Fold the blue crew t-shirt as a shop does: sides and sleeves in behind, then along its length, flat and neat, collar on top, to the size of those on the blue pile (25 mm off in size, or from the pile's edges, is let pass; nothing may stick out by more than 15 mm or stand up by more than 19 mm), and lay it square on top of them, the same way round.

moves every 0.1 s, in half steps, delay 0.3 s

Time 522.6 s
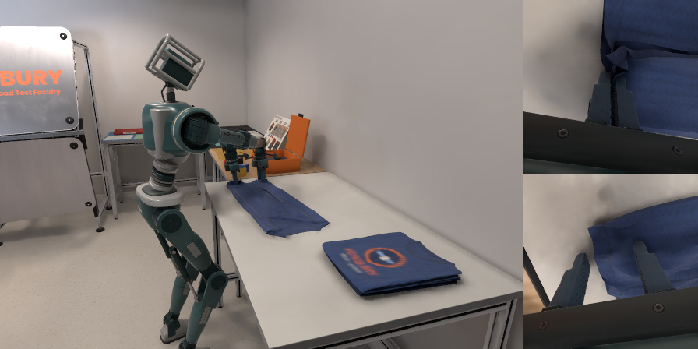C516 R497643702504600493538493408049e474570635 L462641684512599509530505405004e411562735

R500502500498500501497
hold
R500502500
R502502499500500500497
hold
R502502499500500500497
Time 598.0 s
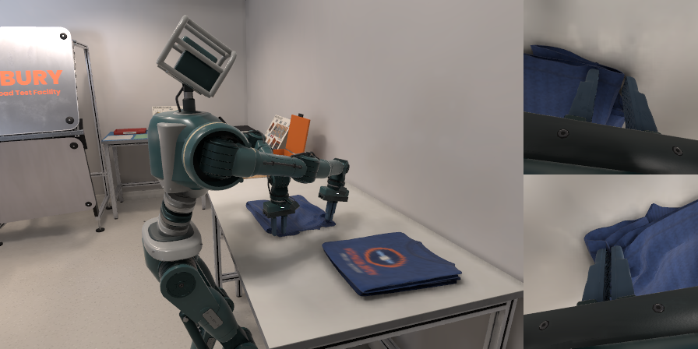C516 R565638560484598492407482468004e532569504 L513641533499600503409500460028e490566600

L505500501500500500497
L504500502
L504500502500500500497
hold
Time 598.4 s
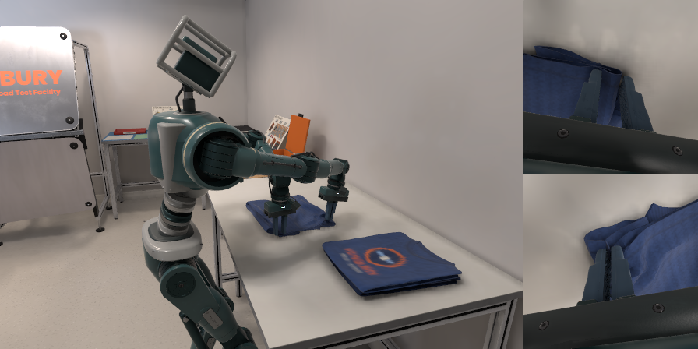C516 R565638560484598492407482468004e532569504 L514641534499600503409500460019e490566600

L503502501500500500497
hold
L500500500500500500497
hold
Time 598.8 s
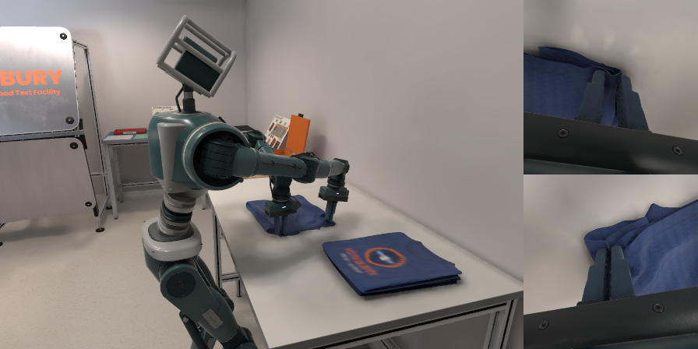C516 R565638560484598492407482468004e532569504 L515641534499600503409500460013e490566600

L500500500500500500497
hold
hold
hold
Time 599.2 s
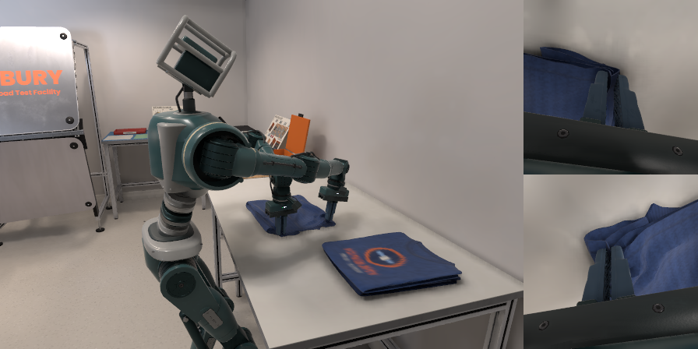C516 R565638560484598492407482468004e532569504 L515641534499600503409501460007e490566600

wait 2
L500498500
R500498500 L500496500501500497500
L500494500
R500496500 L497492499500500496500
L497492499501500495500
R500498500 L496492500503500494500
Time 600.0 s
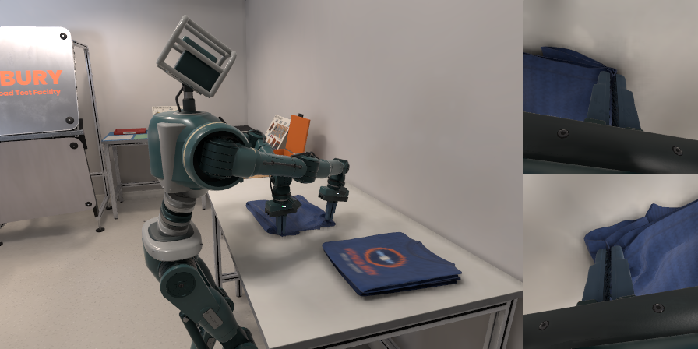C516 R565638560484598492407482468004e532569504 L515640534500600503409501460005e490566600

R499498498 L495492499503500494500
R497496499 L495492499502500492500
R497496499 L493492500503502489500
R497496499 L491490501504502486500
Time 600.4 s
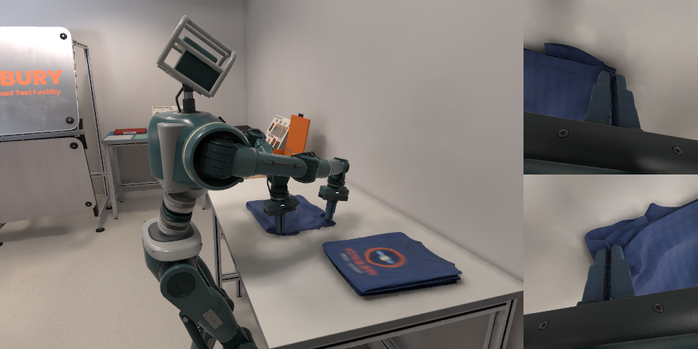C516 R565638560484598492407482468004e532569504 L514639534504600504409505460005e490565601

R496496500 L488492500504502486500
R495496499 L487494501505502485500
R495496499 L489494502506502487500
R495498499 L491496501505502488500
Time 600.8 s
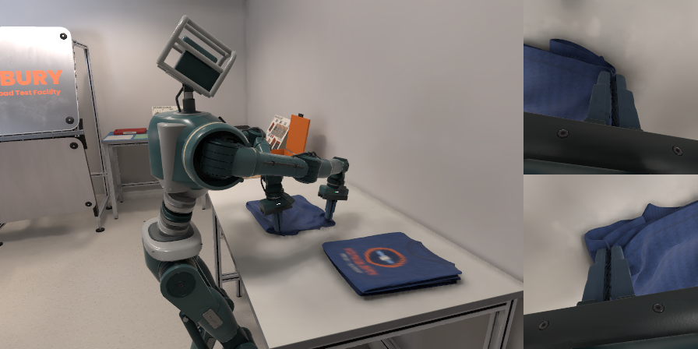C516 R565637559484598492407482468004e533569502 L513637534512599507409514461005e490563601

R496500500501500502500 L491498501503502489500e502494496
R495500499 L490500503503500489500e502494496
R493500500 L492500502503500489500
R493502500 L492502502504502491500
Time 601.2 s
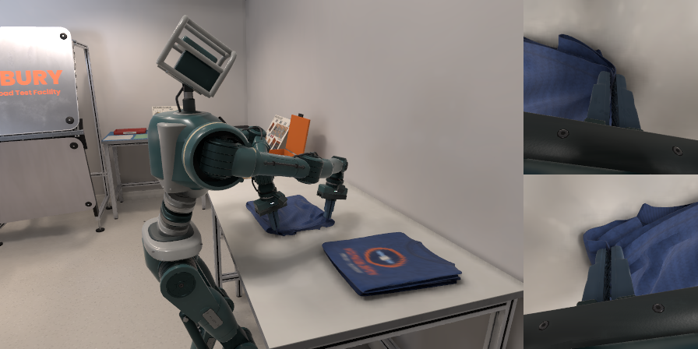C516 R564636559484598492407482468004e534569500 L510636534523597510411525463005e491562600

R496502500 L493502504504502491500
R495502499 L493502504504502491500
R495502499 L491504505502502492500
R495504499 L493504504503500494500
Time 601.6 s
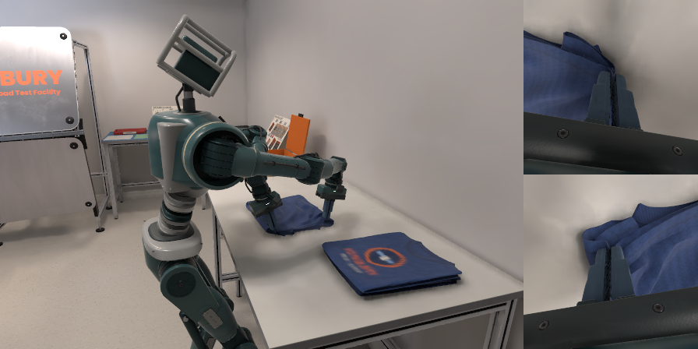C516 R562636559484598492407482468004e535569499 L508636535530595512412532464005e491561600

R496502500 L495504503502500496500
L498502501
hold
hold
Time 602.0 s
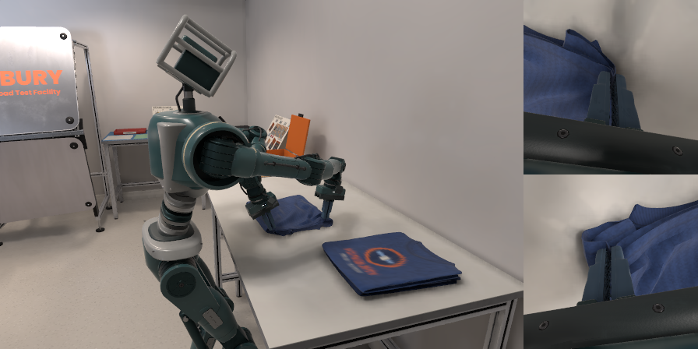C516 R561637559484598492407482468004e535570498 L507636536536592514414539466005e491562599

hold
R500502500 L502502499
L500506500
R500504500 L499508498
R500506500 L499508498
R500506500 L501508497
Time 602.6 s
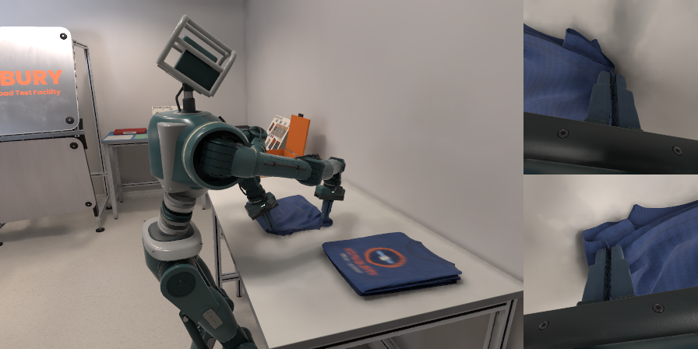C516 R561637559484598492407482468004e535570498 L507637536536592514414539466005e491562599

R500504500 L501508497
hold
hold
hold
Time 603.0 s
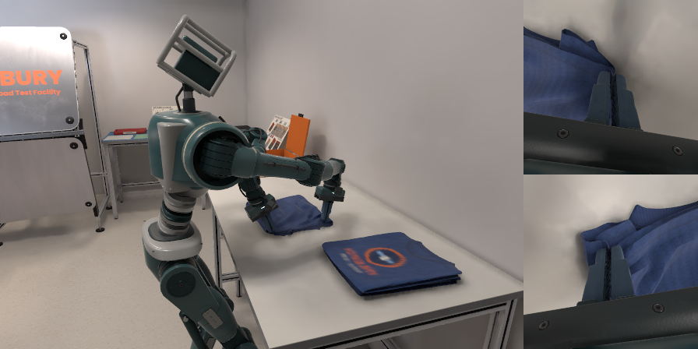C516 R561638559484598492407482468004e535570498 L507639536536592514414539466005e491563598

hold
R498500501500500500513 L498500501500500500512
hold
hold
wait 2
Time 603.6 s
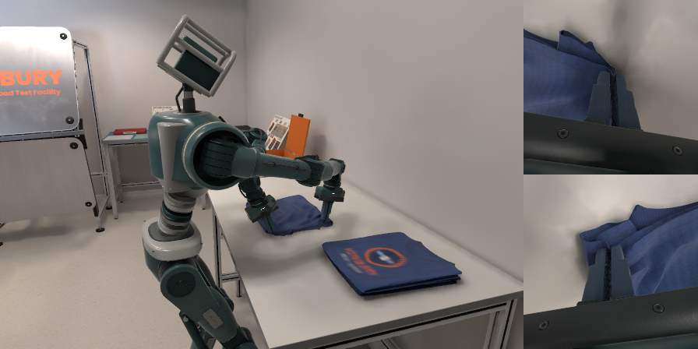C516 R561638559484598492407482468004e535570498 L507639535536592514414539466008e492564598

hold
hold
hold
hold
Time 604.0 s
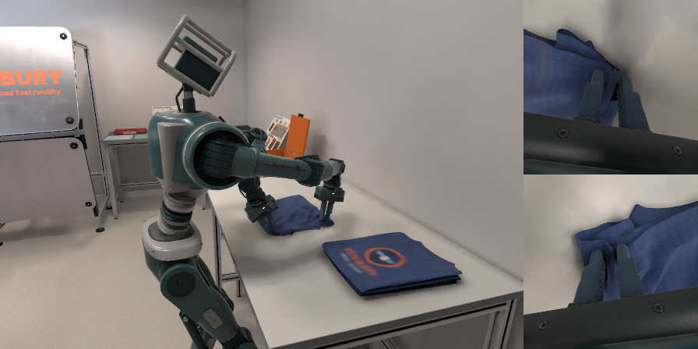C516 R561638559484598492407482468017e535570498 L506639535536592514414539466017e491564598

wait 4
R502498499 L500496500
R503492501 L497492499
R503486501 L496488498
R503484501 L495484499
R505480501 L494480497
R505478501 L492478498
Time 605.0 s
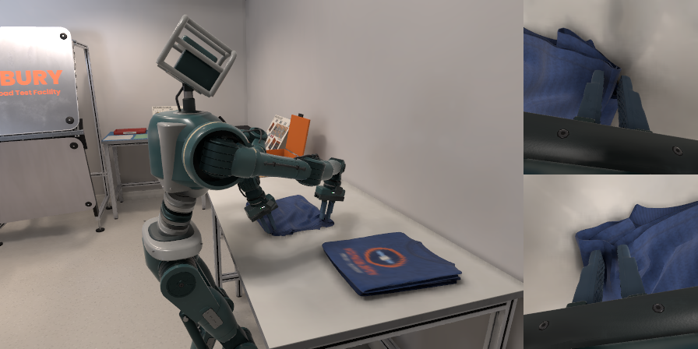C516 R561637559484598492407482468017e535570498 L506638535536592514414539466017e492563598

R504476502 L489476497
R503480501 L492480498
hold
hold
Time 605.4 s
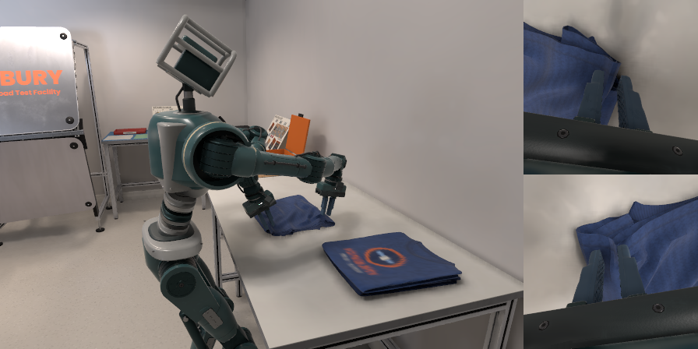C516 R562633559484598492407482468017e536568498 L504634535536592514414539466017e492561598

hold
R500500500502494499540 L501498502497494499540
R500498500502488499540 L501496502496488500540
R500496500502482499540 L501496502494484501540
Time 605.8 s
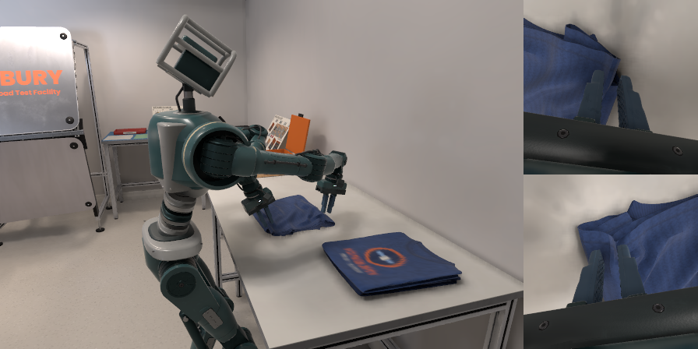C516 R562631560484598492407482468017e536566498 L504632535536592514414539466017e492560598

R500494500504480500540 L503496501491482501540
R500494500504478500540 L503494501491480501537
R501494502504476500500 L502492503489478502500
R499494503506474499500 L502492503489476502500
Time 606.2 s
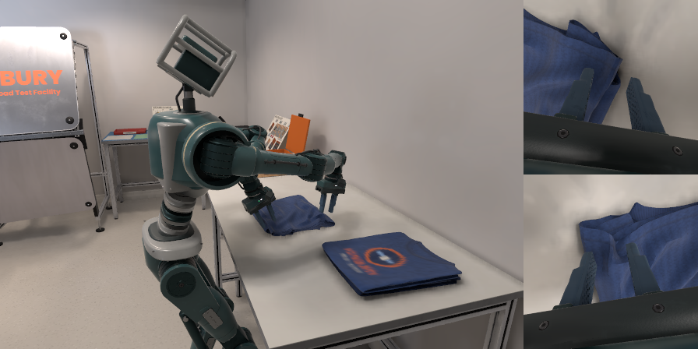C516 R562630560485599492411483458039e536566498 L504631535535593514418537457043e491561599

R500492500506472499500 L501494502489474502500
R500492500506470499500 L503492501489472502500
R500492500506468499500 L502492503488470503500
R501490502506466499500 L503490505488468503500
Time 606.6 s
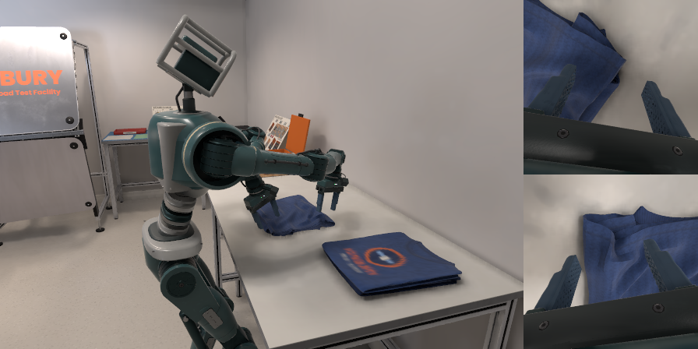C516 R562629560487599493420486442074e537565496 L504629535532594512426533441075e490563602

R501490502506466499500 L502490503489468502500e494502510
R498492501505466497500 L502492503489468502500
R500492500503464498500 L504490502488466503500
R501490502504464500500 L502490503488466503500
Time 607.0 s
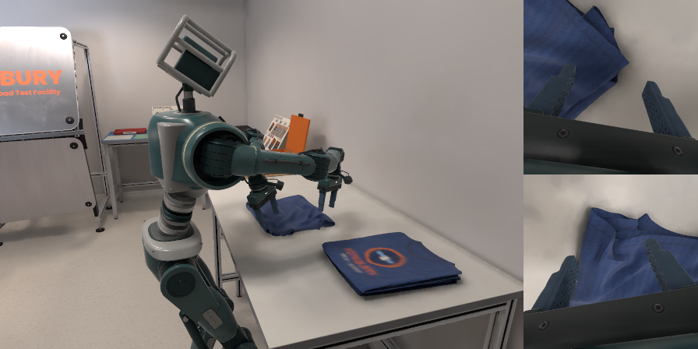C516 R562627560489599495437489423075e539565494 L505627536527596511442525422075e488565605

R499490503506464499500 L505490504489466502500
R498492501505464497500 L504492502490466503500
R500492500505464497500 L502492503491466505500
R501490502503464498500 L502490503490466503500
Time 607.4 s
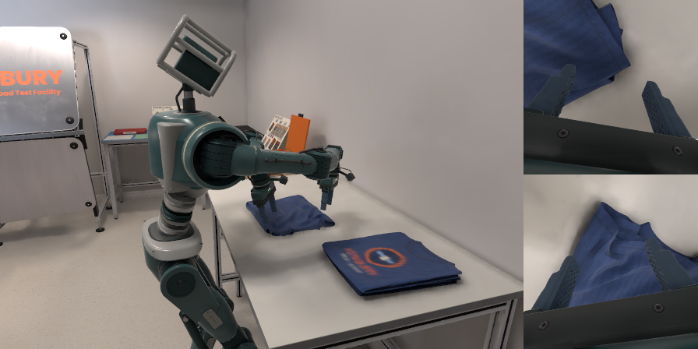C516 R562625560492600496460493409075e539563493 L505625537523597508463517409075e486567607

R501490502503466498500 L502490503490466503500
R498492501503466498500 L502492503493468504500
R500492500503468498500 L504492502493468504500
R500492500502470496500 L504492502493470504500
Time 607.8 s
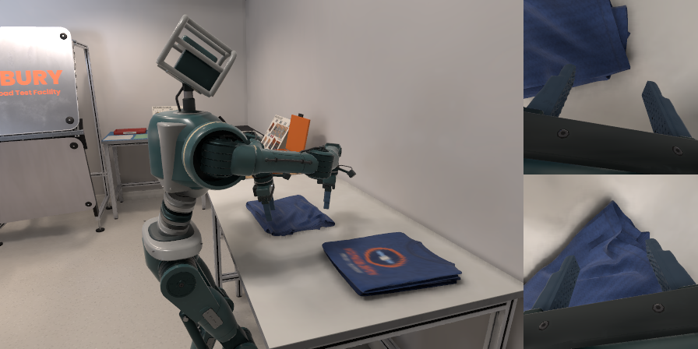C516 R562623561495600497486496401075e540562491 L506623538519598507488509401075e484569608

R498492501502470496500 L502492503493472504500
R498494501503472498500 L501492502495474503500
R501494502502474499500 L502492503495476503500
R501494502501478497500 L501494502495478503500
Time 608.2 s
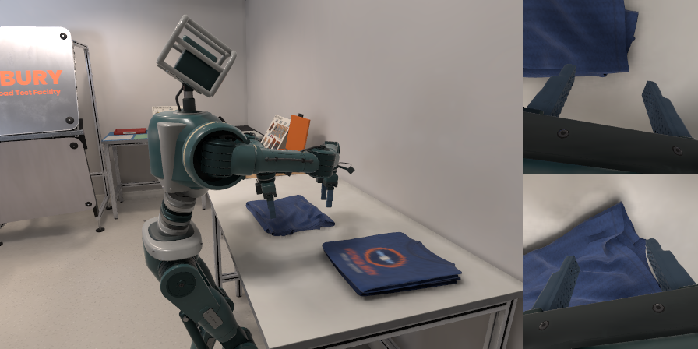C516 R562621561498600498510499401075e541561490 L507621538514599505511503401075e483571609

R500494500501480497500 L502494503497480502500
R500496500502482499500 L503496501498482501500
R500496500502486499500 L503498501498486501500
R500498500502492499500 L500498500498492501500
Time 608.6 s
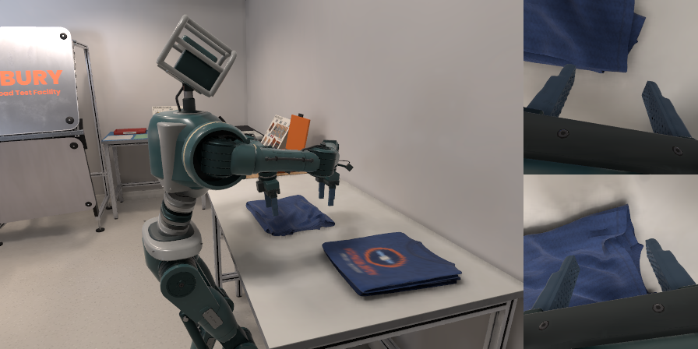C516 R562620561499600499528500404075e542560489 L507620539511599503529500404075e482572609

hold
hold
hold
R508520493503500501500 L508522491503500505500
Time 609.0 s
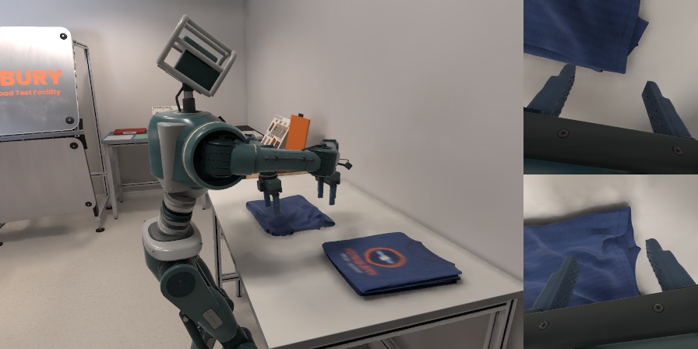C516 R562619561500600500537500407075e542560488 L507619539510599503537499407075e482572609

R516540484506500503500 L514542480507500508500
R520546479506502503500 L515548475507500508500
R517542481506502503500 L513544479506502506500
R513538486506500503500 L512540484506502506500
R512534488506500503500 L510536485506500506500
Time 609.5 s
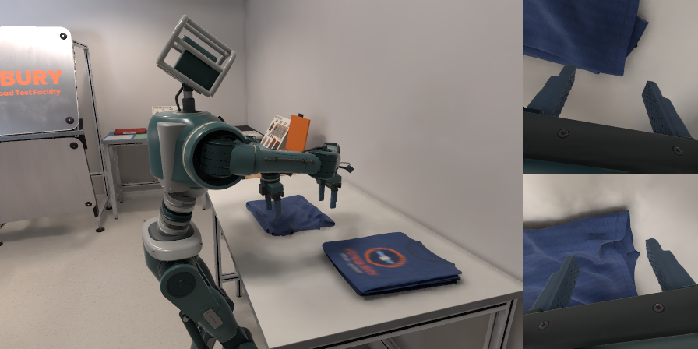C516 R564623560499600503537503407075e542562486 L509624537507600505537502407075e484574606

R508530493505500501500 L507532489
R504528495504502500500 L503526494502500503500
R501524497503502501500 L502522499
R500522500503500501500 L500520500501500502500
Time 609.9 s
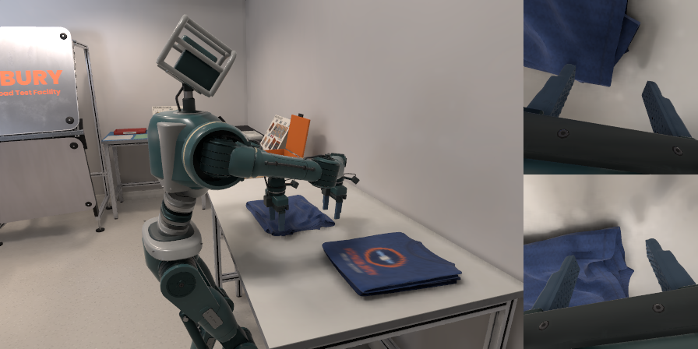C516 R567632556497600507536508407075e543567482 L511633533502599510536509407075e487578599

R499518503 L500518500501500502500
R498516501503500501500 L501514502501500502500
R498514501 L499512503
R500510500 L498508501503500501500
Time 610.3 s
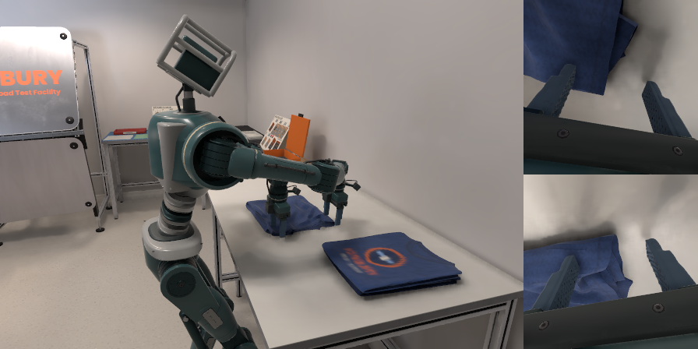C516 R568638556496599510536511407075e542570481 L512638532499599511536511407075e487580596

R498506504 L498506504
L498504504
R497502502 L497502506
R495502503 L495500507
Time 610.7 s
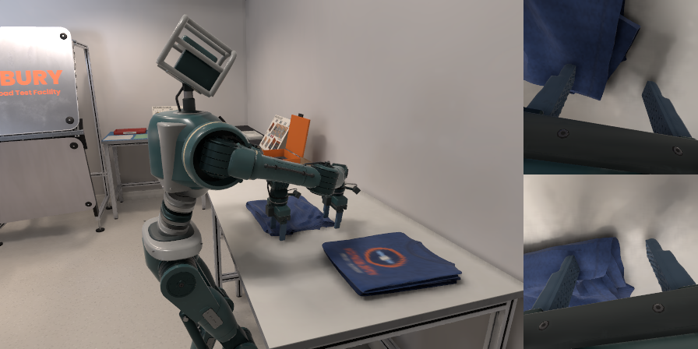C516 R567640556496599511536512407075e542572481 L512640532498599512536512407075e487581596

R492502502501500502500 L495500507
R492500502 L493502508
R492500502 L493502511
R490502503 L493502511
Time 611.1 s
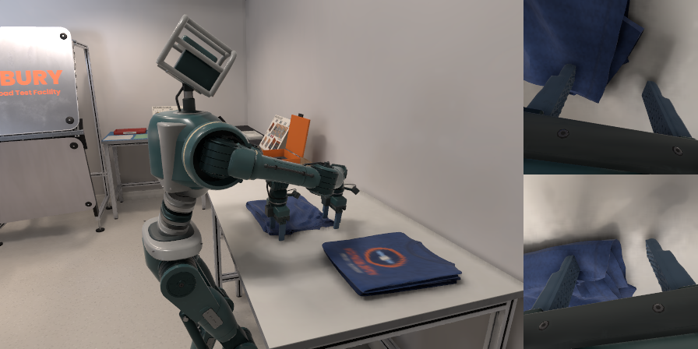C516 R566641556496599511535512407075e542572481 L511641534498599513536512408075e486581597

R490502503 L491500512
R491500505 L491500512
L496500509
R498500501 L499500503
